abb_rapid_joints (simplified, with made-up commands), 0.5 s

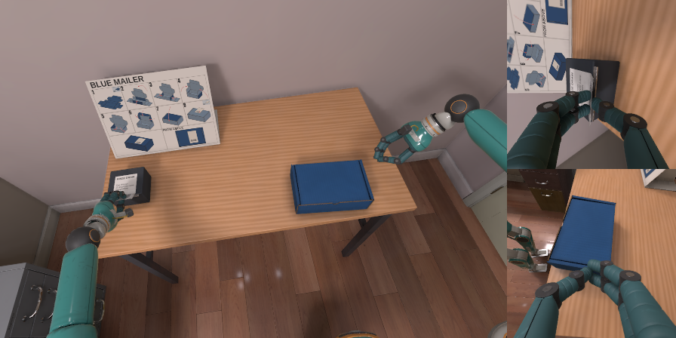R joints 73 79 -46 69 124 -81 8, 567 -364 160, 13 61 -78, 99 -8 10, 0, tips 0 -6 144, 12 3 146, -12 3 146. L joints 78 68 -64 53 106 -30 -19, 756 455 96, 76 -16 -63, -62 12 -77, 0, tips 0 7 145, 12 -8 146, -12 -8 147. Torso joints 435. Base. Camera 246 139 880, 50 -14 -85, -34 -94 -5
T_ROB_R: MoveAbsJ [72.9,79.3,-45.9,68.8,124.0,-81.5,7.6], v10, fine, tool0;
T_ROB_R: g_MoveTo 0.0;
T_ROB_R: Set_thumb [0.0,-6.3,144.3];
T_ROB_R: Set_index [11.5,2.6,146.3];
T_ROB_R: Set_middle [-11.5,2.6,146.2];
T_ROB_L: MoveAbsJ [78.2,68.3,-63.8,53.3,105.6,-30.2,-18.8], v10, fine, tool0;
T_ROB_L: g_MoveTo 0.0;
T_ROB_L: Set_thumb [0.0,7.0,145.3];
T_ROB_L: Set_index [11.5,-7.7,146.2];
T_ROB_L: Set_middle [-11.5,-7.7,146.5];
Set_torso [434.7];
Set_base [0.0,0.0,0.0];

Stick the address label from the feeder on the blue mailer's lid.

T_ROB_R: MoveAbsJ [72.9,79.4,-45.9,68.8,124.0,-81.5,7.6], v10, fine, tool0;
T_ROB_R: Set_thumb [0.0,-5.7,144.0];
T_ROB_R: Set_index [11.5,2.2,145.3];
T_ROB_R: Set_middle [-11.5,2.2,145.3];
T_ROB_L: MoveAbsJ [81.3,69.6,-63.7,54.0,104.1,-33.4,-16.6], v80, fine, tool0;
T_ROB_L: Set_thumb [0.0,-2.2,141.0];
T_ROB_L: Set_index [11.5,-1.0,142.6];
T_ROB_L: Set_middle [-11.5,1.1,142.8];
